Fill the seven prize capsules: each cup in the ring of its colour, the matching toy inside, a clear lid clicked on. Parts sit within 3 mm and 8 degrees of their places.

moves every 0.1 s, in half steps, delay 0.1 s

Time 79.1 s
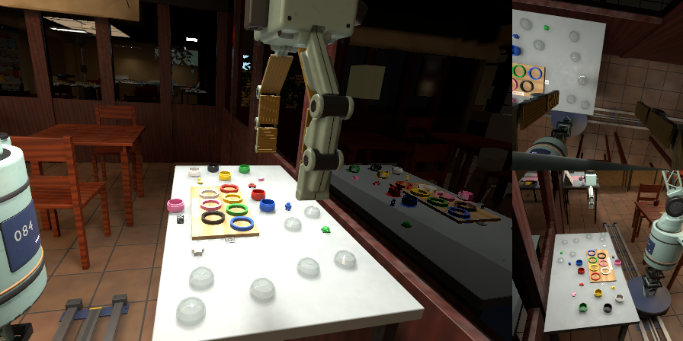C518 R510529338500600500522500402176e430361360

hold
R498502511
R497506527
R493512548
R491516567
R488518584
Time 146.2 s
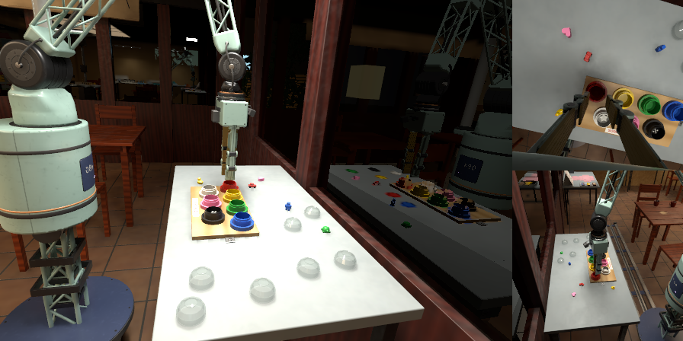C518 R485578484499600499527499404043e441385487

R574512565502528498500
R566518558502526498500
R554520547503522495500
R535524532503516495500
R520526517503510495500
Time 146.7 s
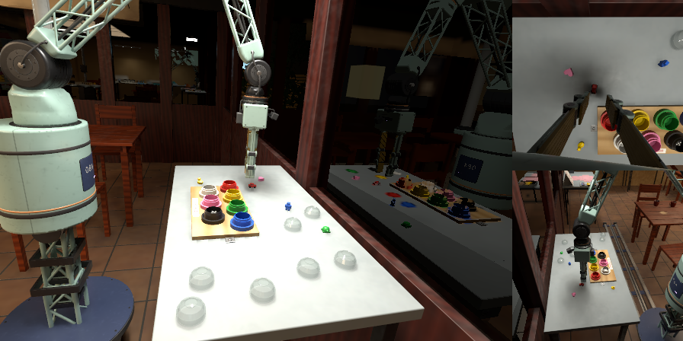C518 R502581499499600499504499400043e449393496

R507518507502504498500
hold
hold
hold
hold
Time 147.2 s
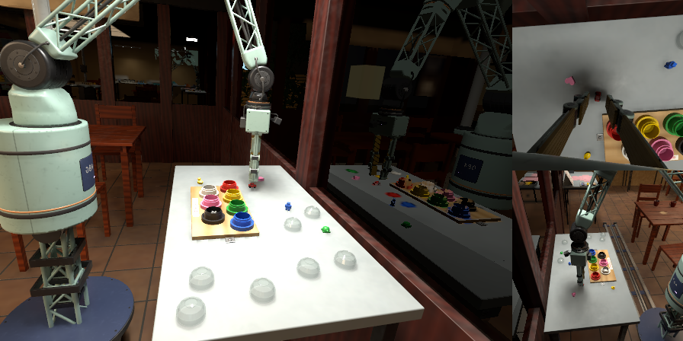C518 R504584501500600499501499400043e450395497

hold
R498516498
R498530498502498500500
R500534500
R500524500
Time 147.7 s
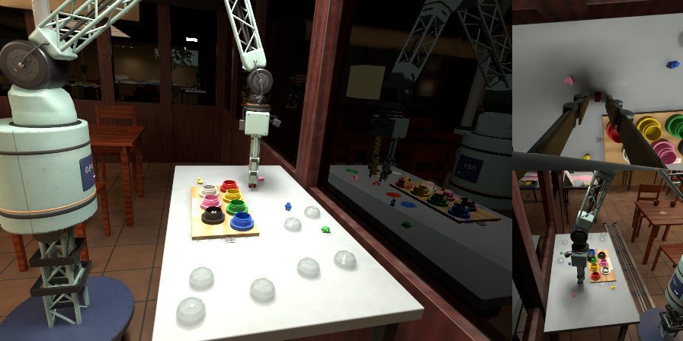C518 R504588501500600500502500400043e452397496

R500512500
hold
hold
R500500500500500498466
hold
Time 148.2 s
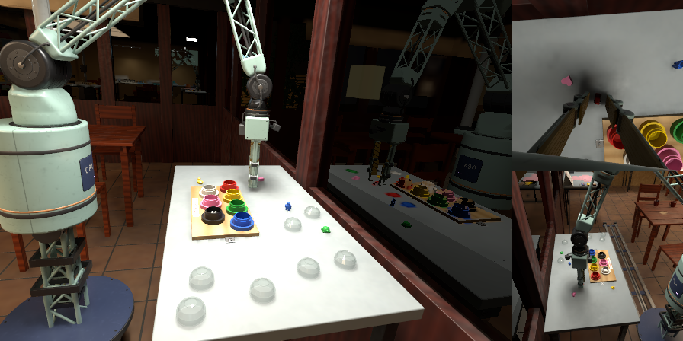C518 R504591501500600500502500400043e454399496

hold
hold
hold
hold
hold
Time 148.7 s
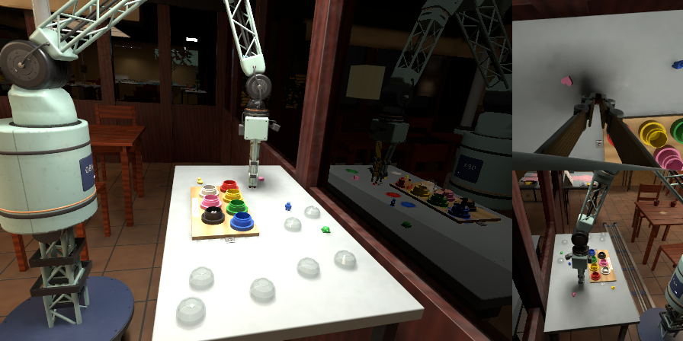C518 R504591501501600500502500400011e454399496

R500500500500500500497
R500500500500500500497
R500500500500500500497
R500500500500500500497
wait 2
R500480500
R497458496
R486442489
R473442477500500502500
R454450460
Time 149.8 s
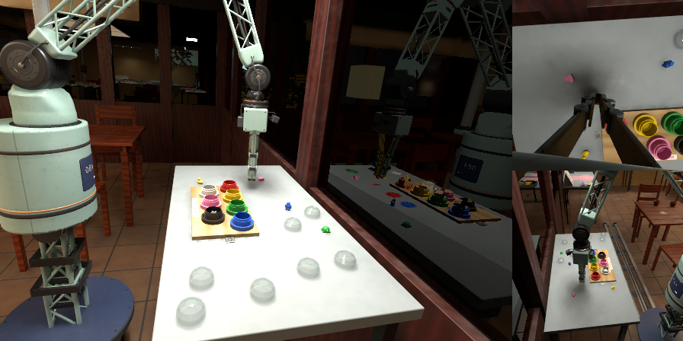C518 R502582499501600500502500400011e449393495

R439460447
R434478442
R439492447
R451510458
R466522472
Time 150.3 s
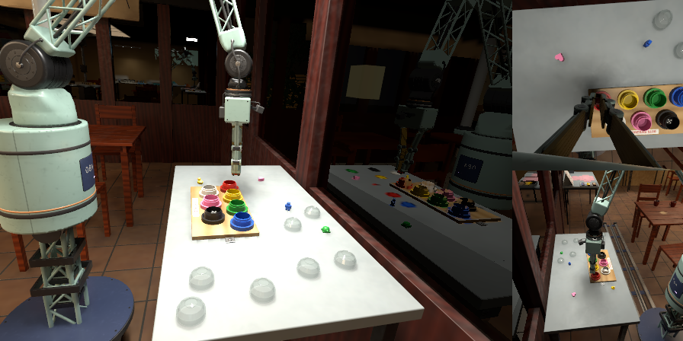C518 R487575486502600501502501400011e438382486

R483532485497500505500
R493534495
R500520502
hold
hold
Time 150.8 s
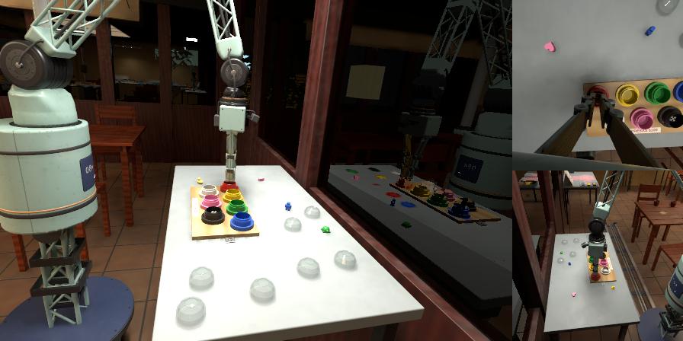C518 R483581483499600500502500400011e442386484

R500502500
hold
hold
R500504500
R498508498502500498500
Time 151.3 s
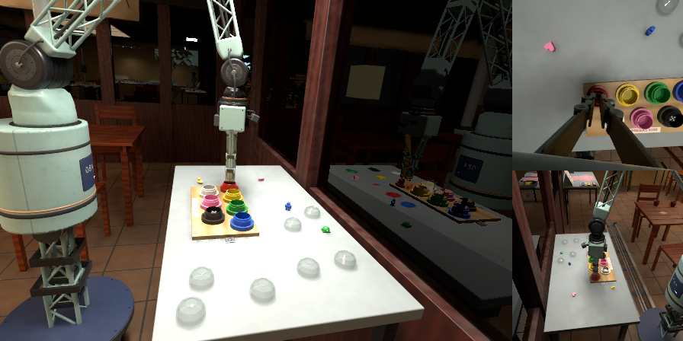C518 R483581483499600500502500400011e442386484

hold
R498502500500500500532
hold
hold
hold
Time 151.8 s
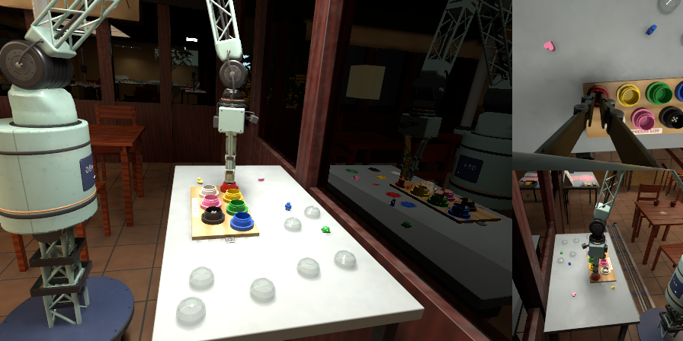C518 R483583483500600500502500400017e443387484

hold
hold
hold
hold
R503484504
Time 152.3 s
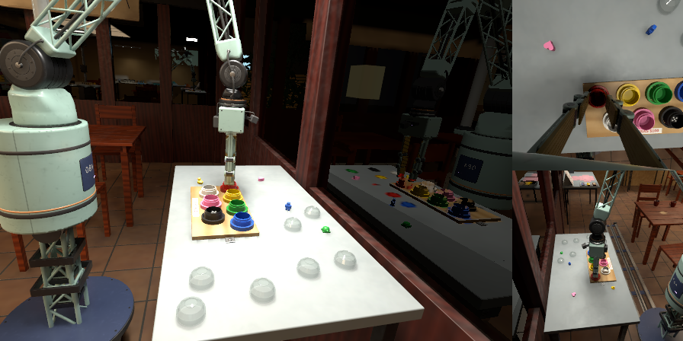C518 R483582483500600500502500400044e443387484

R510470510500502502500
R521472526499504504500
R537486544500506508500
R551496562500510510500
R559498572500512512500
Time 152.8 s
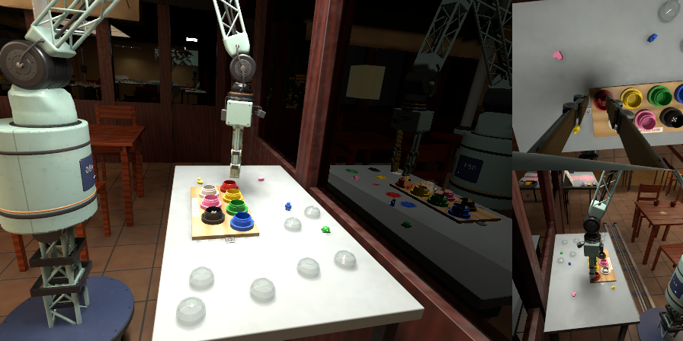C518 R489577490496600500499500400044e442385488

R564502579502512512500
R566504579502512512500
R564508579504512509500
R564514579504512509500
R556518569503510507500
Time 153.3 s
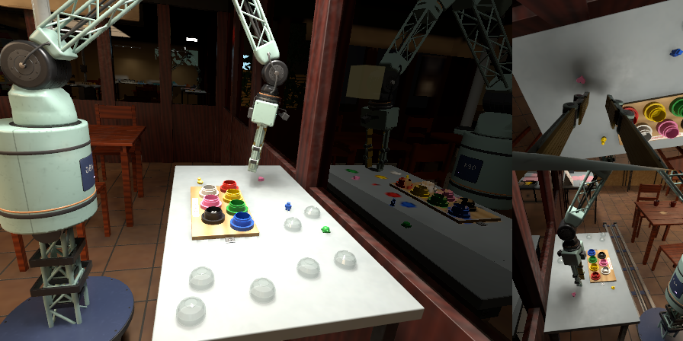C518 R505578511484599501487499401044e451396500

R548522558505508507500
R532528537505508503500
R518528519504506501500
R506520509
hold
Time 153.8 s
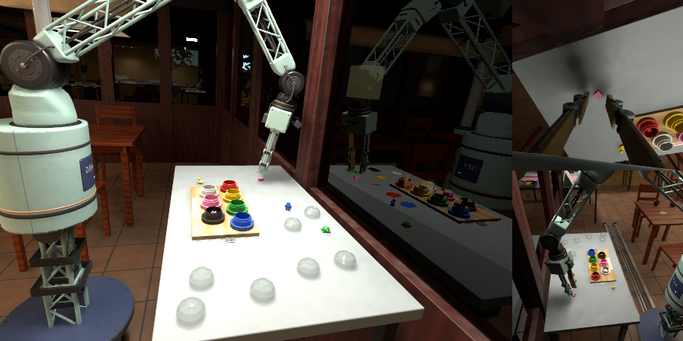C518 R515584522478597503481499402044e460409507

hold
hold
hold
hold
R499518496
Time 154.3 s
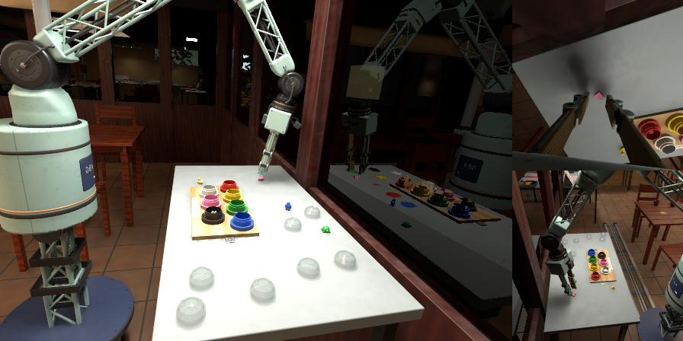C518 R515584522479598504480500402044e460409507

R497534494500502500500
R497538496
R500526498
R500514500
hold
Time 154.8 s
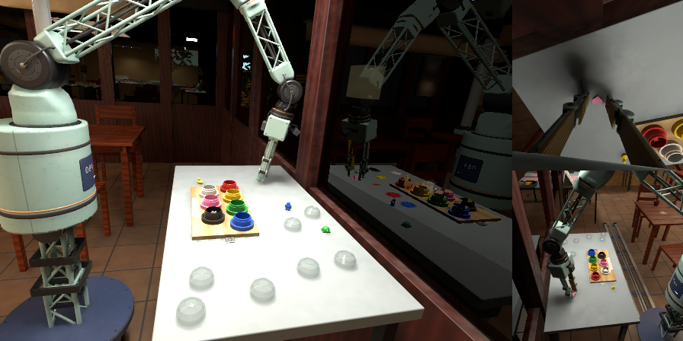C518 R514592521479598505480500402044e464414507

hold
R500498500500500500477
hold
hold
hold
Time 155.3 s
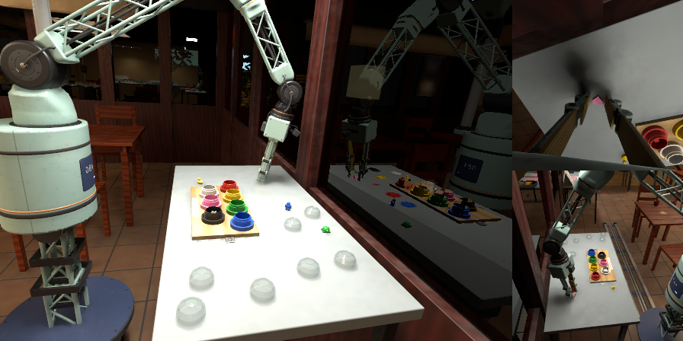C518 R514592521479598505480500402026e464414507

hold
hold
R500500500500500500493
R500500500500500500504
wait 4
R500480498
R497458493500500498500
R484446472499500496500
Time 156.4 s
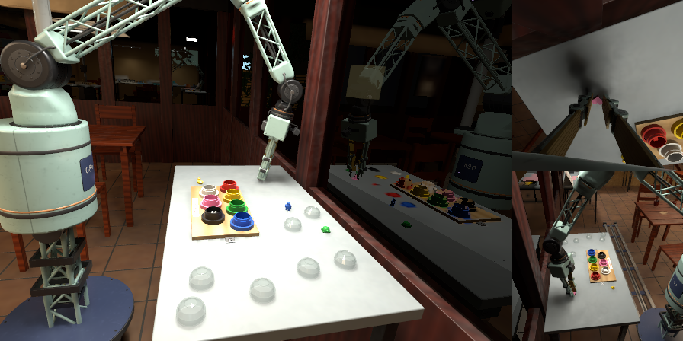C518 R514588520479598504480500402025e461410506

R472452450499500494500
R457464427499500496500
R448468412499500496500
R445476407497500494500
R443482405497500494500
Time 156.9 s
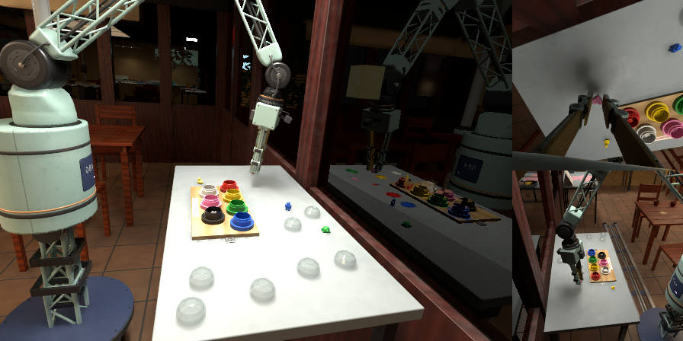C518 R503578501486599505479502402025e451395493

R445488405495500495500
R445490405495500495500
R445492405495500495500
R445496403495500495500
R445498403495500495500
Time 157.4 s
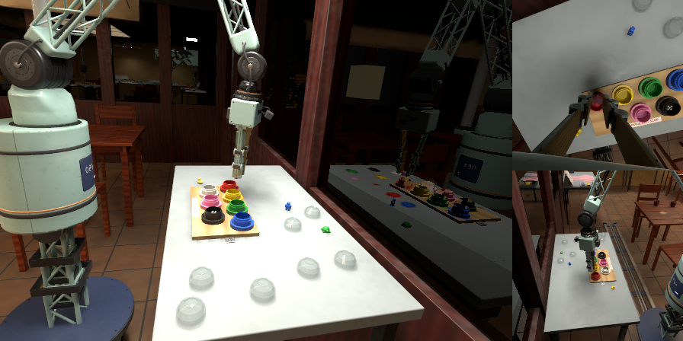C518 R489575478493600504479502402025e443387481

R443500403495500495500
R445502407495500495500
R448508410495500497500
R455512425495500497500
R466516441495500497500
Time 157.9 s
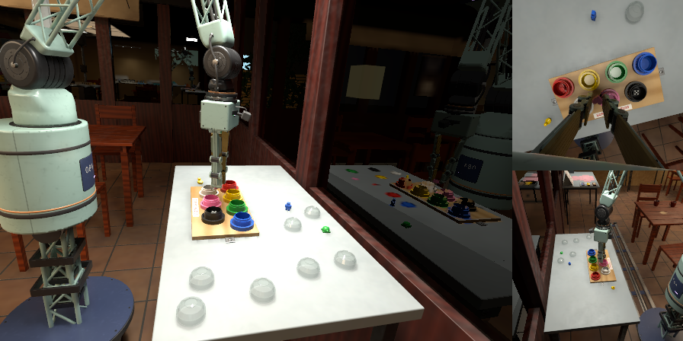C518 R475576454499600502479502402025e435381463

R481524467
R493532487
R502524498
hold
hold
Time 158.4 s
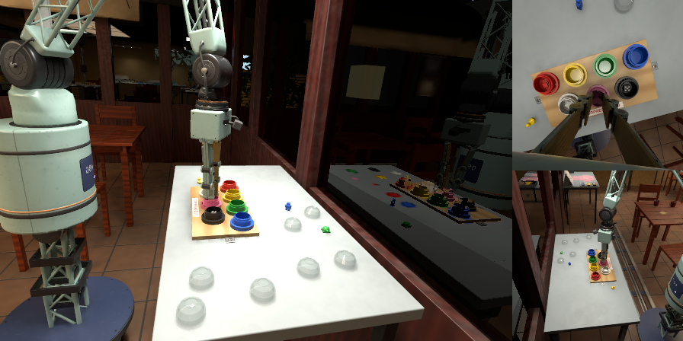C518 R471582448500600500479500402025e437385457

hold
R500504502
R500506502
hold
R500502500500500500518
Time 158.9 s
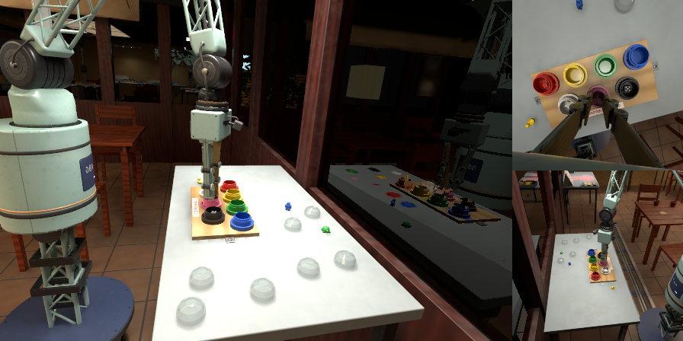C518 R471582448500600500479500402025e437385457

hold
hold
hold
hold
hold
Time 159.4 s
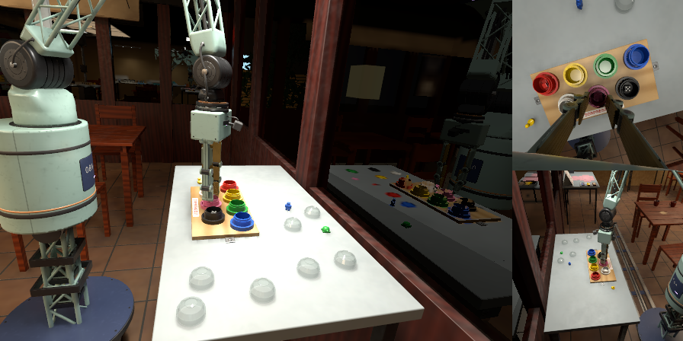C518 R471582448500600500479500402044e438385457

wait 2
R505498515498500500482
R510496529
R509498525
hold
R500500500
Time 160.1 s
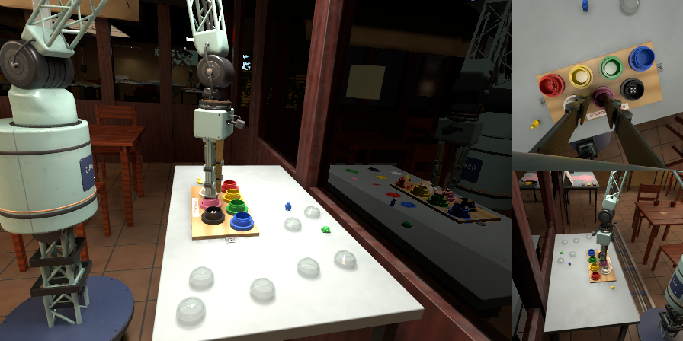C518 R473582452500600499479499402026e438385461

hold
hold
hold
R500514500
R500524500
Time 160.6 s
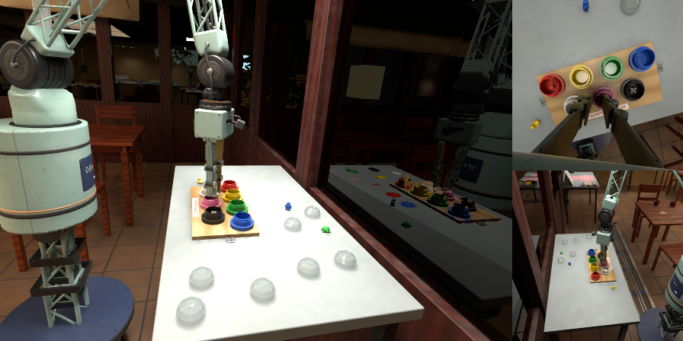C518 R473582452500600499479499402026e438385461

R500524500
R498514500
R498508500
R500506500
hold
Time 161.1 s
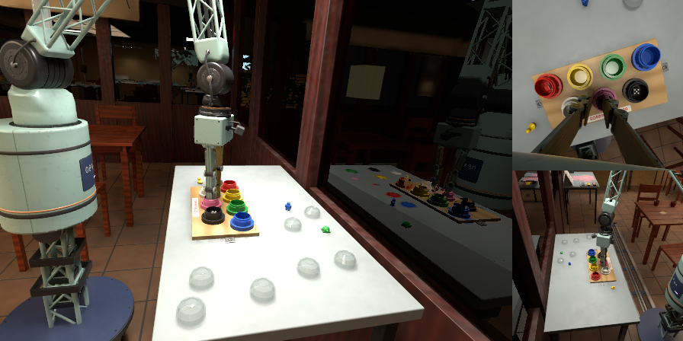C518 R473587452500600499479499402026e442388460

hold
R500504502
R499504504
R499504504
R497504507
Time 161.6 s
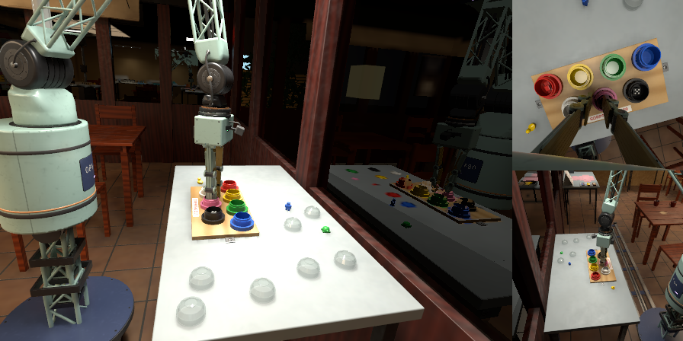C518 R473587452500600499479499402026e442388460

hold
hold
R500498500
R502492500
R502476500
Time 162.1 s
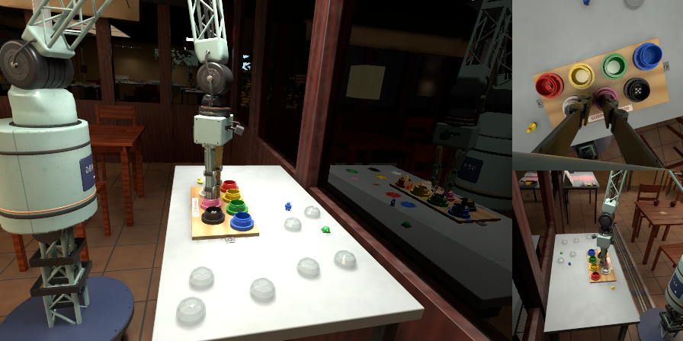C518 R472586453500600499479499402026e442388461

R500464498500500500518
R496470491
R497486482
R497498476
R497500476
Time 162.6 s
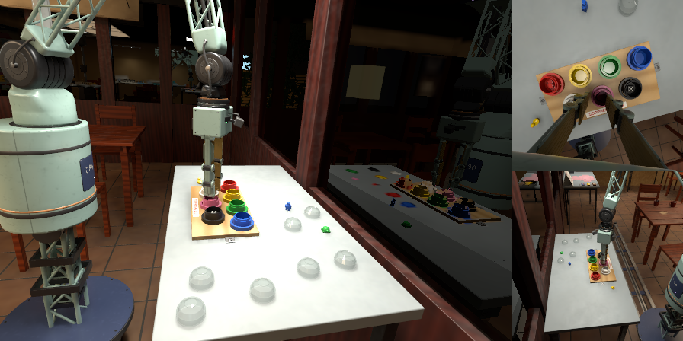C518 R472580451500600499480499402044e437383460

R499502484
hold
hold
hold
R494488511500504500500
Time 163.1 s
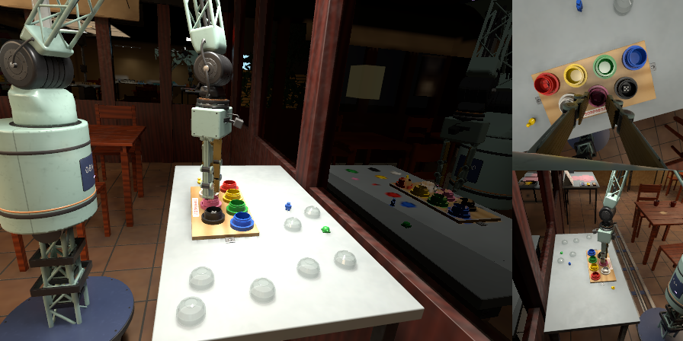C518 R472581448500600499479499402044e436384458

R489474527502508500500
R480474553502512500500
R474484574500518500500
R465492594500522502500
R459494604500524502500
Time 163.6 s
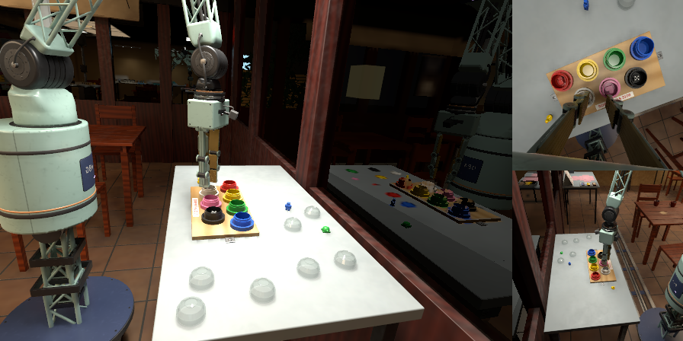C518 R466576463500600499466500406044e432378469

R458500608502526502500
R458504610502526502500
R458510608502526502500
R461514605502526502500
R463522595504524501500
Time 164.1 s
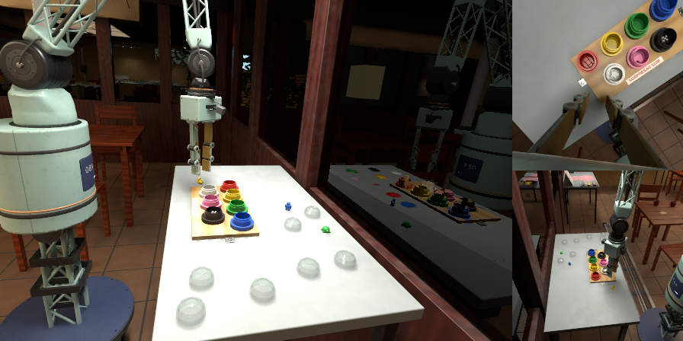C518 R456577489500600498447499415044e432376487

R467526582504524501500
R478532555502518502500
R489532529500512502500
R498520509
hold
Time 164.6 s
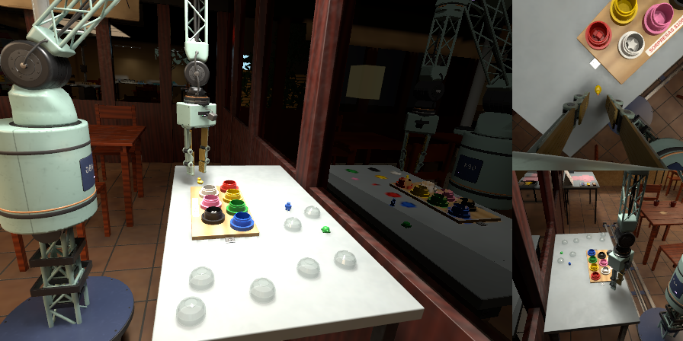C518 R449585505500600500435500424044e437382503

R502496502500500500500
hold
R502504500
R502514500500494500500
R502524500500490500500
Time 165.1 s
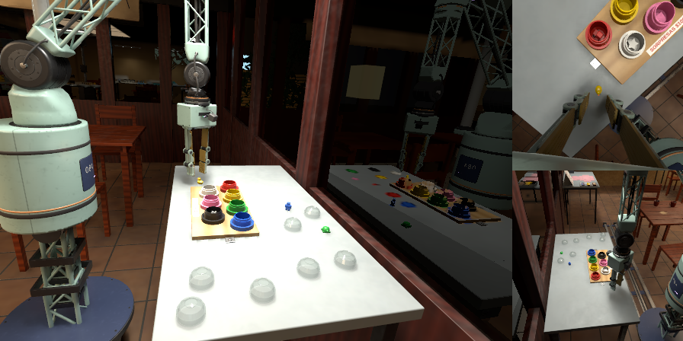C518 R450585505500600500435500424044e438383503

R502526500500492500500
R500518500
R500510500
hold
hold
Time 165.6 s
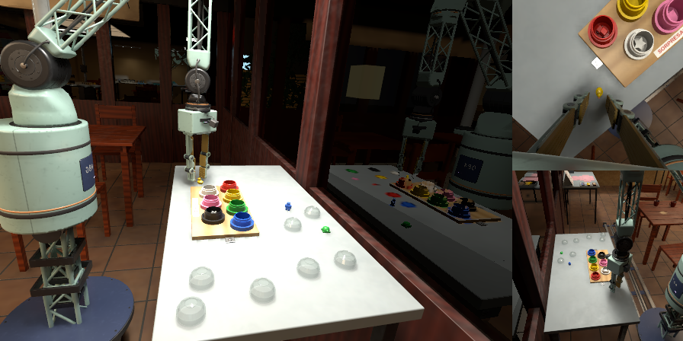C518 R450590505500600500439500421044e443387504

R500500500500500500465
hold
hold
hold
hold
hold
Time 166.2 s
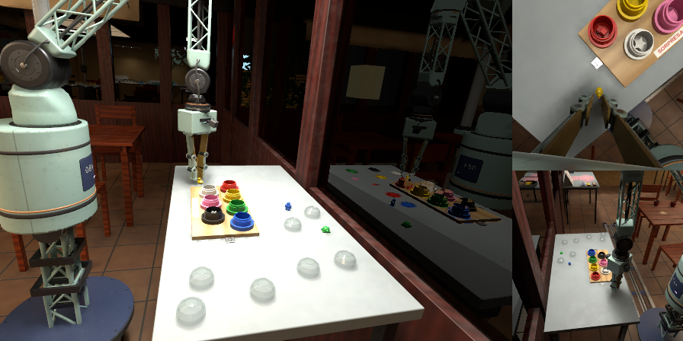C518 R450590505500600500439500421015e443387504

hold
hold
R500488500
R500476500
R500470498
R505468493
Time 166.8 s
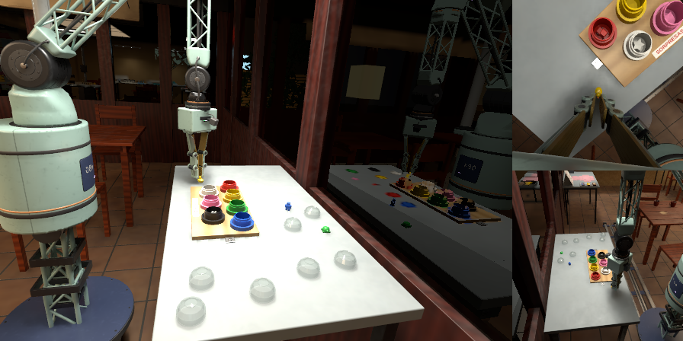C518 R450587505500600500439500421011e440385503

R517456480502500502500
R528444466
R545446450505500505500
R557456438506500509500
R566470428508500511500
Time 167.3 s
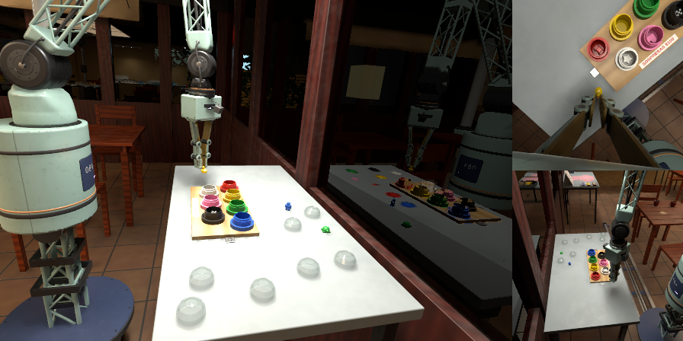C518 R457574497498600503439501421011e430375490

R567478424509500513500
R566486422509500515500
R568492422511500516500
R569498424514500518500
R567504424514500520500
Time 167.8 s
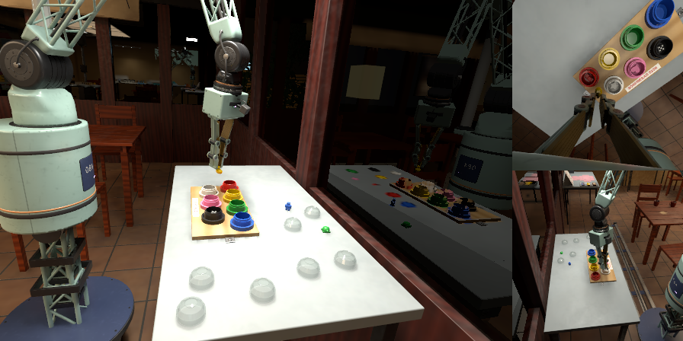C518 R473569479486598512439501421011e435379474

R560510433514500520500
R550518443514500518500
R530536466509500513500
R515552483503500507500
R503554495500500502500
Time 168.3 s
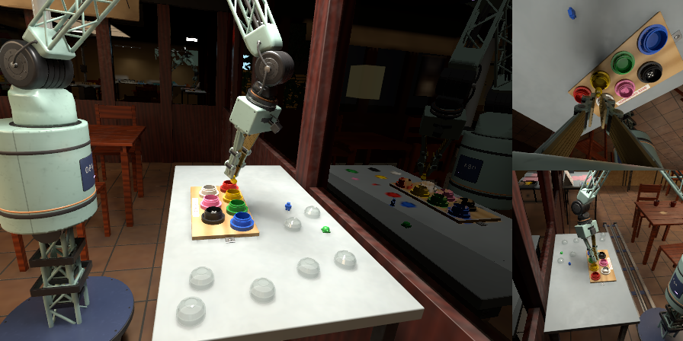C518 R487572463469592525439501421011e449396458

R502544498
R498526500
hold
hold
hold
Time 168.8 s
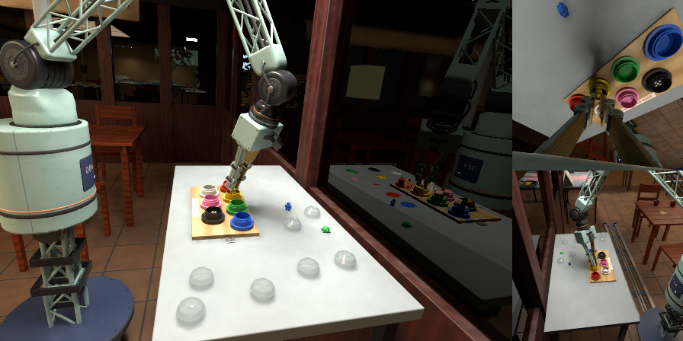C518 R487581462468591525439500421011e454403456

R502504500
R502506498500502498500
R502508498
R500508500
hold
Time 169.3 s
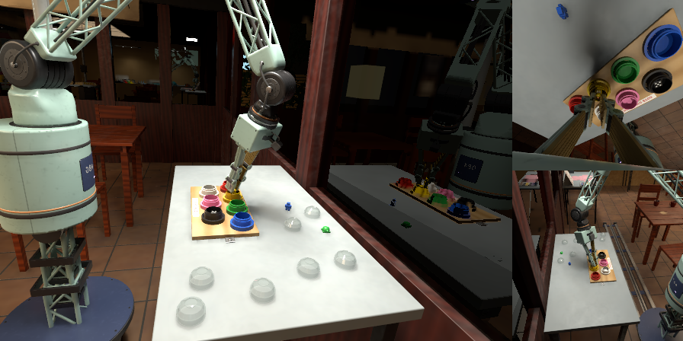C518 R487582462469592525438501421011e454404455

hold
R500500498
hold
hold
hold
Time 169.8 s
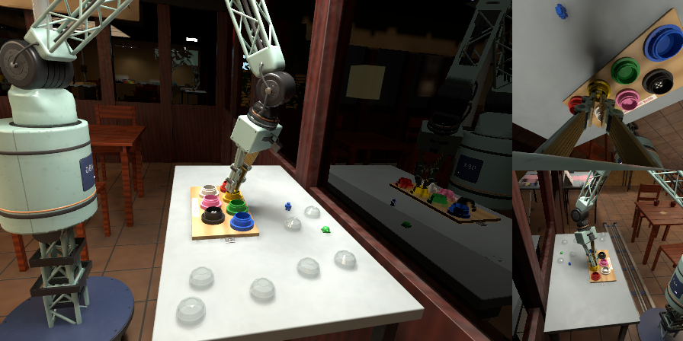C518 R488583462469592525438501421011e455404455

R500500500498500500503
hold
hold
hold
hold
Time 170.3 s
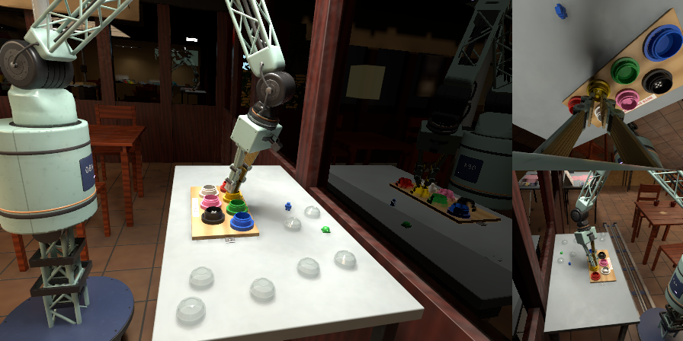C518 R487583462469592524439500421014e455404456

hold
hold
R500500500500500500495
R500500500500500500496
R500500500500500500495
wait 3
R500496500
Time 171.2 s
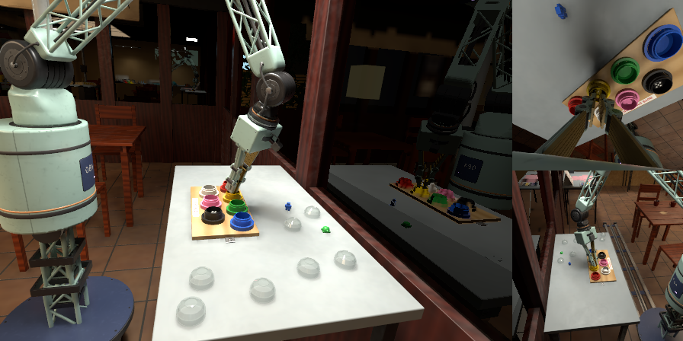C518 R488583462469592524439500421008e455404456

R500490500
R498486502497500494500
R496486503489500486500
R495488505484500479500
R495492505481500475500
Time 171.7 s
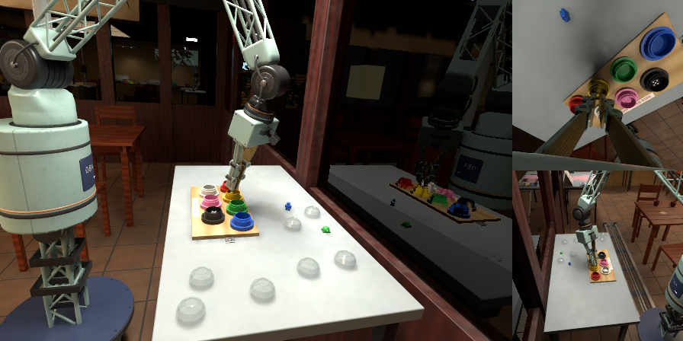C518 R487580463477596519438501421008e449397460

R495498505481500477536
R494500503481500477500
R494502503482500479500
R494502503482500481500
R496502503487500484500
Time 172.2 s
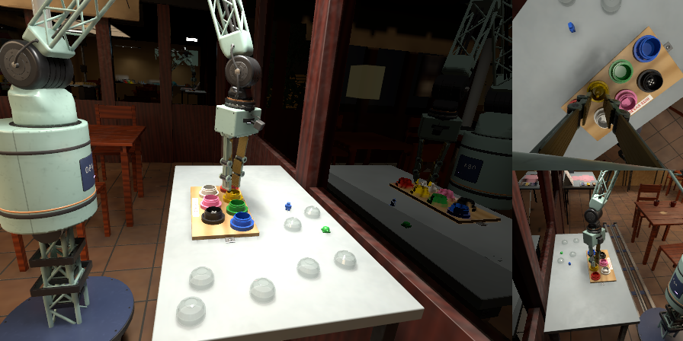C518 R486580463495600504438500421038e443388467

hold
R500498502
hold
R500500500
R503494495
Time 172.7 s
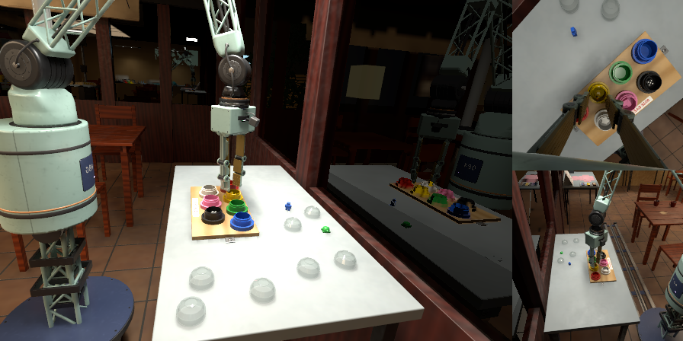C518 R486580464501600500438500421044e441386470

R515482491500506500500
R535476481498512502500
R557482469498520502500
R578492459500526500500
R588494450500528500500
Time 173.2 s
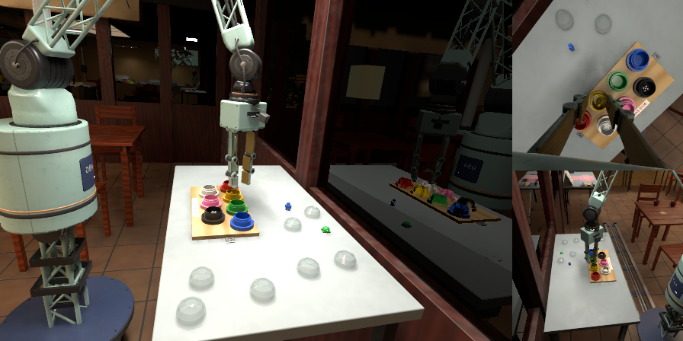C518 R495576459499600499430499429044e441386469

R596496447500530498500
R598500447500532498500
R596502447500532498500
R598504447497532496500
R598506447497532496500
